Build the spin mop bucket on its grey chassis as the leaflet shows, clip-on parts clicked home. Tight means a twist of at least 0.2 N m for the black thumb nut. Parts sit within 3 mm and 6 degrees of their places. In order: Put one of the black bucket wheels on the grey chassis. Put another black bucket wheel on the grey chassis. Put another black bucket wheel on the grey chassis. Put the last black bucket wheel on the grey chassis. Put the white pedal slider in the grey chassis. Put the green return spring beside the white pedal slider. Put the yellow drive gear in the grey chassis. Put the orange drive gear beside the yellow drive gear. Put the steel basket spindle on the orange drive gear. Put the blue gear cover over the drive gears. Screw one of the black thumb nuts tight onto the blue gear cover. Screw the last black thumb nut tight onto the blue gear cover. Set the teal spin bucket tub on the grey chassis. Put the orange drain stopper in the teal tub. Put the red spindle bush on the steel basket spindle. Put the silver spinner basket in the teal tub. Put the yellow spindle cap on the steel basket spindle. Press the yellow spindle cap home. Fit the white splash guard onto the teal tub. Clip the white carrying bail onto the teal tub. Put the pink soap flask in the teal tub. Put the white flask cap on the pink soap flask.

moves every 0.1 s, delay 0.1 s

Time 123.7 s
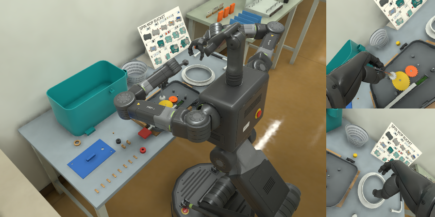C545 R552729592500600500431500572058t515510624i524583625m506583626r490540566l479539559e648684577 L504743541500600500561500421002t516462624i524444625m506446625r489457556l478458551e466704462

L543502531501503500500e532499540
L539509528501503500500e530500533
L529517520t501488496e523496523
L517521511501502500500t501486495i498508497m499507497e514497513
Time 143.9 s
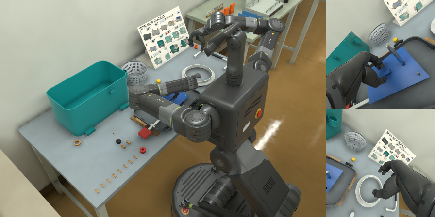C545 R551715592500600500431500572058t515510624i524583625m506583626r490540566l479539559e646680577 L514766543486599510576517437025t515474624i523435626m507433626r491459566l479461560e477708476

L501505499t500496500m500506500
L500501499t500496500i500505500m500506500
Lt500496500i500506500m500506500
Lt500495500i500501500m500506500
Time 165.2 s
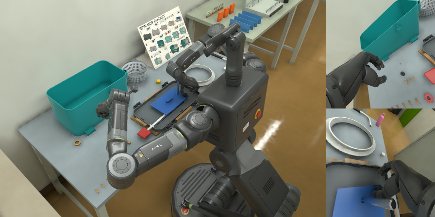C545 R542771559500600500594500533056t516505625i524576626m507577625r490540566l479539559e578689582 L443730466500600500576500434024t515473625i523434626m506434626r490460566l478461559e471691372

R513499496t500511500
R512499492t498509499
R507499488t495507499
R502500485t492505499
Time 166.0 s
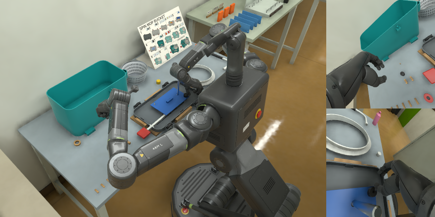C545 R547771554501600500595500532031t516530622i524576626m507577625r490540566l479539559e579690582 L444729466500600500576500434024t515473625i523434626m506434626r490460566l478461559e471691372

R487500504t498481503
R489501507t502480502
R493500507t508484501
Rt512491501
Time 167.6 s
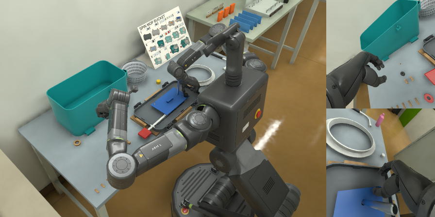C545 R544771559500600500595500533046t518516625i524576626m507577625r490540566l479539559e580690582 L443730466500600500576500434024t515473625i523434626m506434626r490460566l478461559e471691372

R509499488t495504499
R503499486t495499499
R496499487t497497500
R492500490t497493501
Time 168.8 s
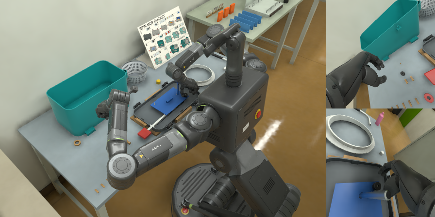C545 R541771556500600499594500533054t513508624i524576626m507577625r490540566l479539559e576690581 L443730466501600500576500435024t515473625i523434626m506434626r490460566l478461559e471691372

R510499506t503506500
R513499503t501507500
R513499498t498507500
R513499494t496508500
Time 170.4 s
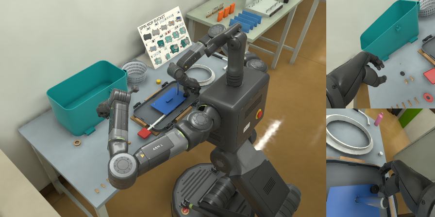C545 R544771556502600499594499534030t501531620i524576626m507577625r490540566l479539559e577690581 L444729466500600500576500434024t515473625i523434626m506434626r490460566l478461559e471691372

R500500511t521465503
R503501509t527467502
R503501504t531470501
R503501499t534475499
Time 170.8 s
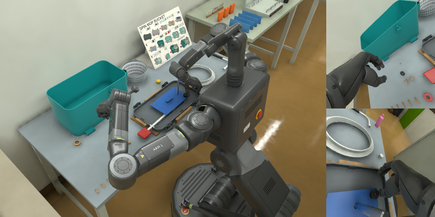C545 R547770558501600499594499535044t498517622i524576626m507577625r490540566l479539559e580689582 L444729466500600500576500434024t515473625i523434626m506434626r490460566l478461559e471691372

R499501495t530480499
R495502493t528483498
R490502493t523486498
R485502494t521486498
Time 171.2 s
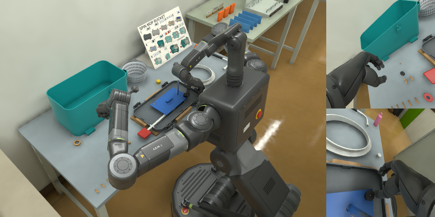C545 R549770555501600499594500535051t512511624i524576626m507577625r490540566l479539559e581689583 L444729466500600500576500435024t515473625i523434626m506434626r490460566l478461559e471691372

R480501495t516486498
R477501496t514484498
R473502501t512481499
R470502508t511477499
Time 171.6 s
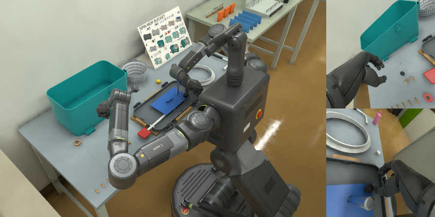C545 R546770551501600499594499534039t516523623i524576626m507577625r490540566l479539559e576690581 L444729466500600500576500434024t515473625i523434626m506434626r490460566l478461559e471691372

R477501510501486500500t510486499
R491500504500464500500t493508501e491491495
R500499500500449501500t489515502e496485497
R503499499500445501500t491514501
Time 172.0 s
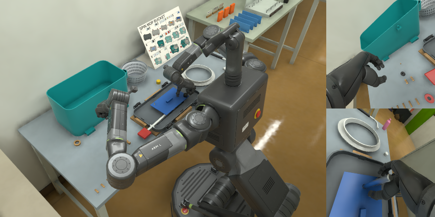C545 R536771554501600500584500554059t525503623i524577626m507577625r490540566l479539559e571689578 L443730466501600500576499435024t515473625i523434626m506434626r490460566l478461559e471691372

R502499500500444500500t496508500
R501499501500444500500t498503500
R501499500500445500500
R501499499500445501500e539501515
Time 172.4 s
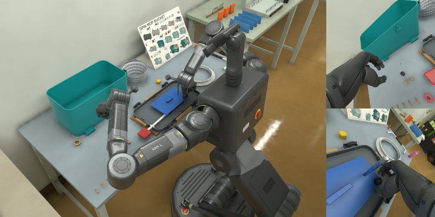C545 R537771554501600500522500598045t516517624i524577626m507577625r490540566l479539559e574683579 L444729466500600500576500435024t515473625i523434626m506434626r490460566l478461559e471691372

R501499499500460501500e539511515
R502499500500482501500
hold
R500499500500500500500
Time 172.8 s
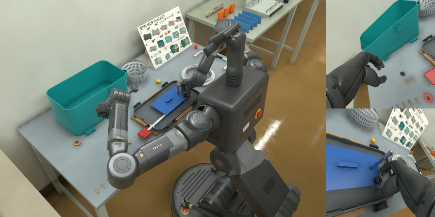C545 R537771554500600500467500595045t515517624i524577626m507577625r490540566l479539559e587684584 L444729466500600500576500434024t515473625i523434626m506434626r490460566l478461559e471691372

hold
hold
R500500500t500504500i500495500m500496500
Rt500505500i500494500m500495500
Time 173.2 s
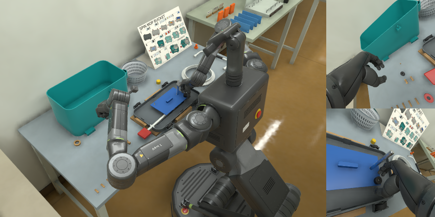C545 R537771554500600500467500594044t515517624i524576626m507576625r490540566l479539559e587684584 L443730466500600500576500435024t515473625i523434626m506434626r490460566l478461559e471691372

Ri500494500m500495500
R500499500t500504500i500494500m500495500
Rt500504500i500494500m500495500
Rt500504500i500493500m500495500
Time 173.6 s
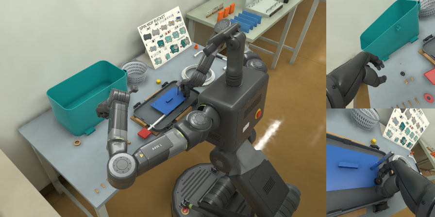C545 R536771553500600500467500595032t515522624i524568626m507570625r490540566l479539559e586684584 L444730466500600500576500434024t515473625i523434626m506434626r490460566l478461559e471691372

Rt500505500i500493500m500495500
Rt500505500i500493500m500495500
Rt500505500m500495500
Rt500500499i500499499m500495500
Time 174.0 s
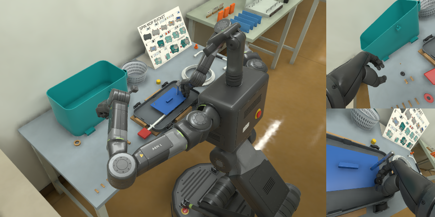C545 R536771554500600500467500595021t515527625i524562626m507563625r490540566l479539559e586684584 L444730466500600500576500434024t515473625i523434626m506434626r490460566l478461559e471691372

Rt500502500i500495499m500499500
Rt501515496i498489497m499494497r500500499l500500499
R502499499t503528491i497484495m499489494r500500497l501500497
R502499499500504500500i497485494
R502499500500522500500t502527491i497483494m500489495r500500497l501501497
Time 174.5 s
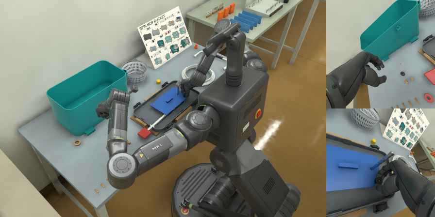C545 R536771553500600500468500595017t515529624i524560626m506561625r490540564l479539558e586684584 L443730466500600500576500435024t515473625i523434626m506434626r490460566l478461559e471691372

R501499500500543500500t503528490m500488495r500500497l501500497
R501499500500555500500r500500497l500500498
R501499500500553500500t509530489i496485494m499486494r500500497l500500498e476514491
R502499500500535500500t514533487i496485494m498483492r500500497l500500498
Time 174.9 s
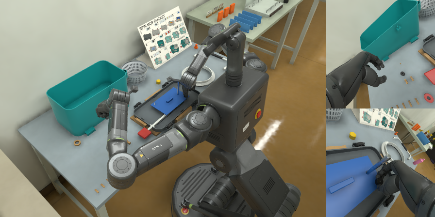C545 R536771554500600500525500597015t506529624i525556626m508563625r490540561l479539555e578690582 L443730466500600500576500435024t515473625i523434626m506434626r490460566l478461559e471691372

R502498499500515500500t518536485i496485493m498481491l500501498
Rt520535485r500501498l500501498
Rt521535484i496485493m497480490
Rt522536484l500501499
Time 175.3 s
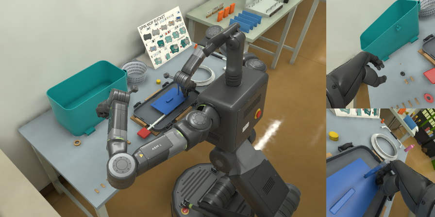C545 R536771554500600500545500589014t504530623i524556625m509563625r490540558l479540552e574691580 L444730466500600500576500434024t515473625i523434626m506434626r490460566l478461559e471691372

Rt518531488i497486494m497482491
Rt508513497i499494498m501492497
R502499500500499500500t499499500i499500500m502500500l500499500
R501499501500482500500t498499500i499501500m501501500e503491501
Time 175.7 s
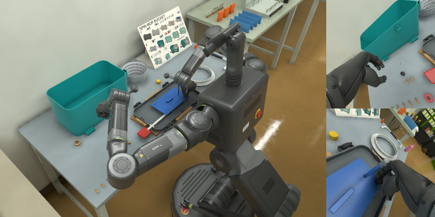C545 R537771553500600500545500589015t506529623i526557626m508563626r491541557l478541551e574691580 L444729466500600500576500435024t515473625i523434626m506434626r490460566l478461559e471691372

R501499500500461500500t499499500i499502500m501502500
R502499500500446500500t500499500i499502500m501502500
R502499500500444500500t501497500i499505500m501504500r500500501l500500501
R502499500500460500500t506495500i500511499m499505500r500500502l501499503
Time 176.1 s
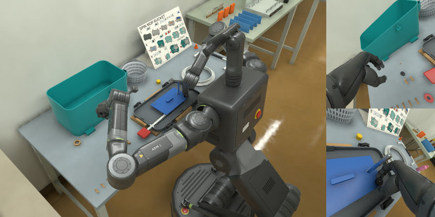C545 R536771553500600500493500600021t504526624i524560626m509566626r491541557l478540551e579687582 L444730466500600500576500434024t515473625i523434626m506434626r490460566l478461559e471691372

Rt508496500i500510499m498503499r500499506
R500499499500496500500t508500501i500506500m498501500l501499506
hold
Ri500499500m499500500r500500502
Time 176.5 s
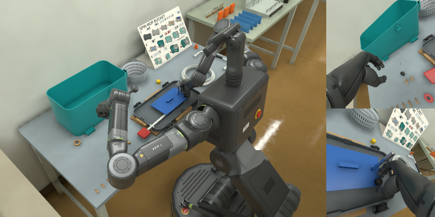C545 R537771553501600500467500594031t513523624i524570625m507569625r491540563l479539557e585684584 L444730466500600500576500435024t515473625i523434626m506434626r490460566l478461559e471691372

Rt502505500i500496500m499495500r499501503l500500502
Rt501507500i500495500m499494500
Rt501502500i500495500
R501499501i500495500m500494500
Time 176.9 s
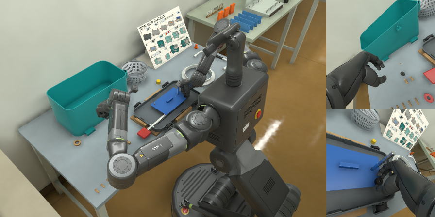C545 R537771553501600500467500595024t514526625i524566625m506564626r490540566l479539559e585684584 L444730466500600500576500434024t515473625i523434626m506434626r490460566l478461559e471691372

Ri500495500m500495500
Ri500495500m500497500
Ri499494500m500500499
Ri499494500
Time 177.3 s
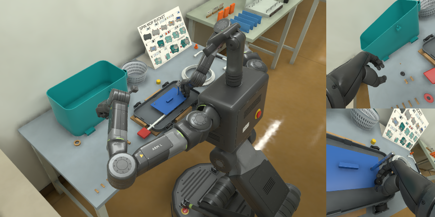C545 R537771553500600500467500595021t514524625i524560626m506561626r490541566l479539560e585684584 L444730466500600500576500434024t515473625i523434626m506434626r490460566l478461559e471691372

Rt501514497i499495498m500493497r500500499l500501499
Rt503526492i498490495m500488495r500500497l501500498
Rl501500497
Rt503528491i498489496m499488495r500500497l501500497
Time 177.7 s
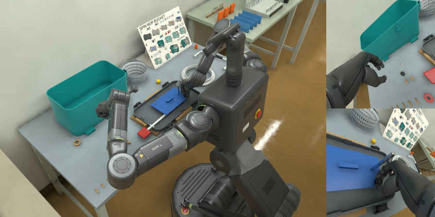C545 R536771553500600500467500595018t515526625i524558625m507560625r490541564l479539558e585684584 L443730466500600500576500435024t515473625i523434626m506434626r490460566l478461559e471691372

Rt502527491r500500497
Rm499487495r500500497l501500498
Rr500500497l500500498
Rl500500498
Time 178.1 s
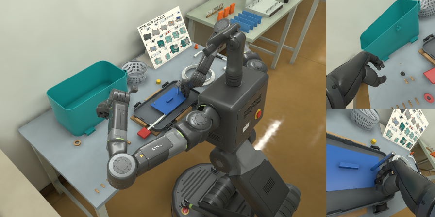C545 R536771553501600500467500595017t515527625i525558625m506560625r490540561l479539555e585684584 L443730466500600500576500435024t515473625i523434626m506434626r490460566l478461559e471691372

Rm499487494r500501497l500500498
Rl500501498
R501499500500508501500
R501499501500529501500r500501498l500501499e480507494
R501499501500548500500
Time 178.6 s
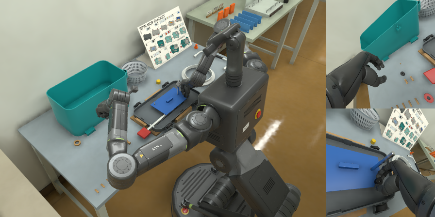C545 R536771553500600500471500596017t515527625i525558625m506560625r490541558l479540552e585684583 L444730466500600500576500435024t515473625i523434626m506434626r490460566l478461559e471691372

R501499500500556500500t505530489i497488495m499485493r500501499l500501499
R501499500500549500500t509533487i497488494m499483491r500501499
R502499500500529500500t514535486i496487494m499480490l500501499
Rt518534486i497489495m499479489
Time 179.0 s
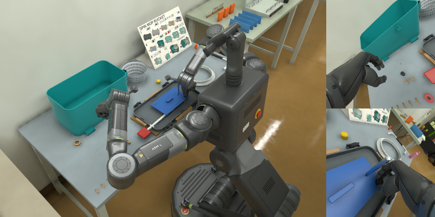C545 R536771554500600501537500593014t504529623i524555624m506562626r490542556l478541551e575691580 L443730466501600500576499435024t515473625i523434626m506434626r490460566l478461559e471691372

Rt521534486m497478489
R502498499499500500500t522534486m494478489
hold
Rt522534485i496487494m503482490
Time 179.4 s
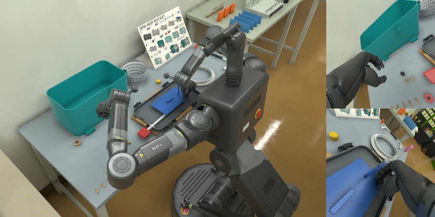C545 R536771553500600500545499589012t505530623i525555624m502560625r490542556l478542551e574692580 L444730466500600500576500434024t515473625i523434626m506434626r490460566l478461559e471691372

hold
Rt516525492i497490496m503486493
Rt504507499i498497499m500496499
Rt499499500i499500500m498500500
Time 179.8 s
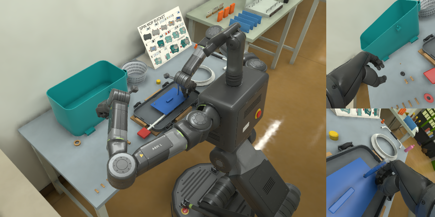C545 R537771553500600500545500589013t506530623i526556624m503560625r490542556l478542551e574692580 L444730466500600500576500435024t515473625i523434626m506434626r490460566l478461559e471691372

R501499500t500499500i499501500m498501500
Rt501499500i500502500
Rt501498500i500503500m499502500
Rt504495500i500509500m500506499r500499502l500499501
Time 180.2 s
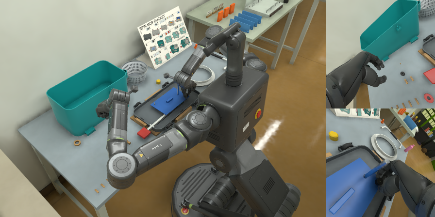C545 R536771554500600500545500589017t504528623i525558625m501562626r490542556l478542551e574691580 L443730466500600500576500434024t515473625i523434626m506434626r490460566l478461559e471691372

Rt508494500i500512500m502508499r500499504l500499504
Rt508497501i499510501m503505500l500499503
R501497500t506500501i498504501m504502500r500499506l501499505e498495499 L501501502500499500500t500502500i500497500m500497500
R500487501500499500500e498483498 L502510507500496500500t500508500i500492500m500492500
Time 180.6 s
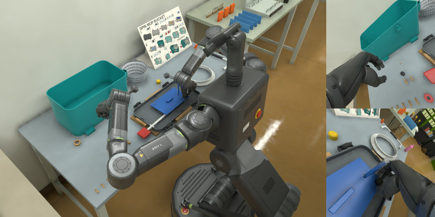C545 R537771553500600500545500589032t511522623i525569625m503569625r490541559l478541554e575692580 L444730466500600500576500434024t515473625i523434626m506434626r490460566l478461559e471691372

R501476502500496500500t502502500m502500500r500499505l500500503e501471498 L504520513500492500500t500513500i500487500m500487500
R502466504500490500500r500500502l500500502e509466500 L504531516500488501500
R504463507500485500500r500500502 L504538514500485501500
R505463511500482500500 L503540511500484501500
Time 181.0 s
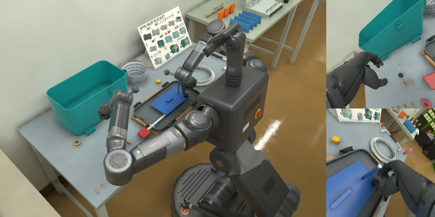C545 R537763554500600500540500592030t514524624i524570626m506569625r490540565l478540558e576682580 L444737470501600500582500443047t515484625i523422626m507422626r490460566l478461559e467692377

R507465514500481500500l501500501 L503539508500484500500
R508468515500481500500 L502540505500484500500e490510521
R508471516500482500500 L501540503500484501500e491511521
R508473517500482500500l500499501 L501539501500485501500e492512520
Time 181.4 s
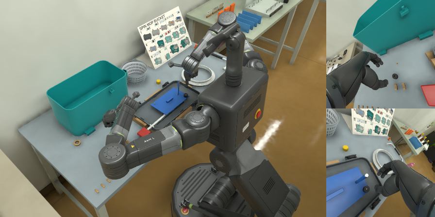C545 R539749559500600500515500599030t514524624i524570626m506569625r490540566l479540559e589672582 L445754474501600500593499462051t515486625i523420626m507420626r490460566l478461559e462696385

R508474519500482500500 L502538501500487500500
R508475519500482501500 L501530500500491500500
R509476519500482501500e549505501 L501522500500495501500
R510476520500482500500 L501511499
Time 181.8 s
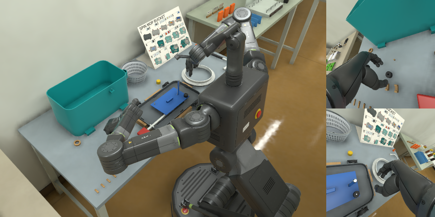C545 R541739567500600500489500599030t514524624i524570626m506569625r490540566l479539560e607668584 L445770474500600500598500479051t515486625i523420626m507420626r490460566l478461559e460702392

R510477521500482500500 L501503500
R510477522500481500500
R510477522501481500500
R511476523501482500500
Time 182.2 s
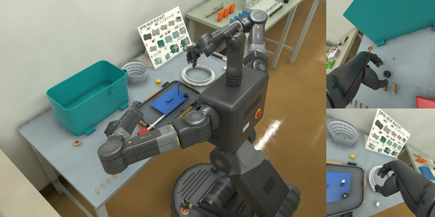C545 R545730575500600499464501593030t514524624i524570626m506569625r490540566l479539560e627672583 L445773474499600500598501481051t515486625i523420626m507420626r490460566l478461559e459703394

R511476523500482500500
R511476524500483500500
R510478522500484500500
R508481519500487500500
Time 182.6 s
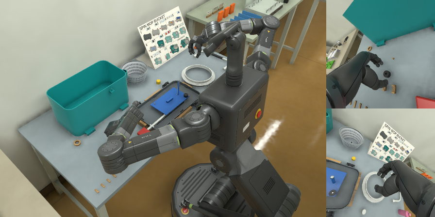C545 R549720585500600500442500582030t514524624i524570626m506569625r490540566l479539560e642678579 L445773474499600500598501481051t515486625i523420626m507420626r490460566l478461559e459703394

R507485515500490500500
R504491508
hold
hold
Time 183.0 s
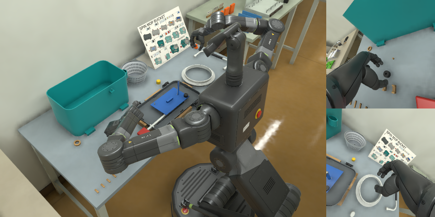C545 R551714592500600499431500573030t514524624i524570626m506569625r490540566l479539560e647681577 L445773475499600500598501481051t515486625i523420626m507420626r490460566l478461559e459703394

hold
hold
hold
R500499498 L501498499
hold
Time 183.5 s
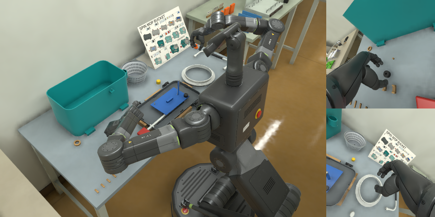C545 R551714592500600500431500573030t514524624i524570626m506569625r490540566l479539560e646680577 L445773474499600500598501481051t515486625i523420626m507420626r490460566l478461559e459703394

hold
hold
L500507499t500495500i500504500m500504500
L500515499t500493500i500505500m500506500
L501519499500500499500i500505500m500506500
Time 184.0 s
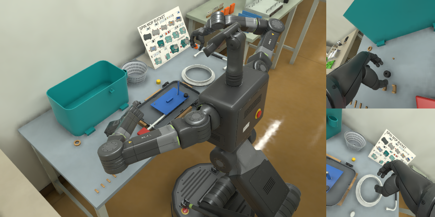C545 R551714591500600500431500573030t514524624i524570626m506569625r490540566l479539560e646680578 L445773474499600500598501481049t515485625i523421626m507421626r490460566l478461559e459704394

L501517499t500495500i500506500m500506500
L500511499t500496500i500507500m500506500
L500506499t500496500i500507500m500506500
Lt500495500i500507500m500506500
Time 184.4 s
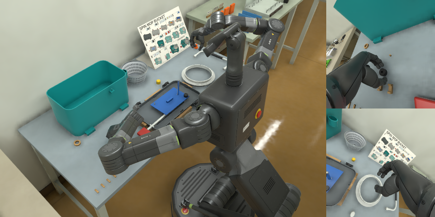C545 R551714591500600500431500573030t514524624i524570626m506569625r490540566l479539560e646680578 L445781474500600500598500481034t515478625i523429626m506429626r490460566l478461559e459706395

Lt500495500i500507500m500506500
Lt500495500i500507500m500506500
Lt500495500i500507500m500506500
Lt500498499i500503499m500502499
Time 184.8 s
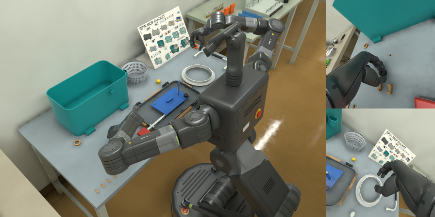C545 R551714591500600500431500573030t514524624i524570626m506569625r490540566l479539560e646680578 L445781474500600500598500481022t515473625i524437626m506436626r490460566l478461559e459707395

Lt501489497i499505498m500504498r500500499l500500499
Lt502480494i499508497m499507496r500500497l501500497
Lt503476492i498511496m499510495
Lt502478493r500500497l501499497
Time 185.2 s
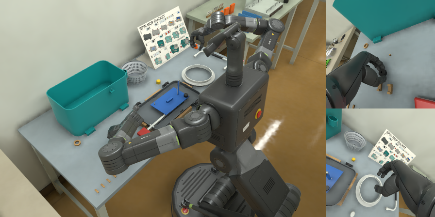C545 R551714591500600500431500573030t514524624i524570626m506569625r490540566l479539560e646680578 L445781474500600500598500481019t515472624i524439626m506438626r490460565l479461558e459707395

Lt502478493i498512496m500511496r500500497l501500498
Ll500500498
Lr500500497l500500498
hold
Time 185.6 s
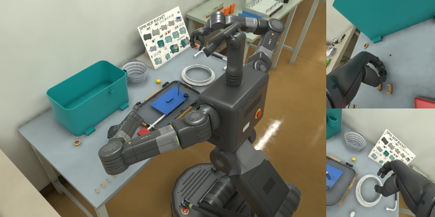C545 R551714591500600500431500573030t514524624i524570626m506569625r490540566l479539560e646680578 L445781474500600500598500481018t515471624i524440626m506438626r491460561l479460555e459707395

L501493500m499511495r499499497l500499498
L501481500
L506469506e497486502
L514463516t503478493r500499499l500499498
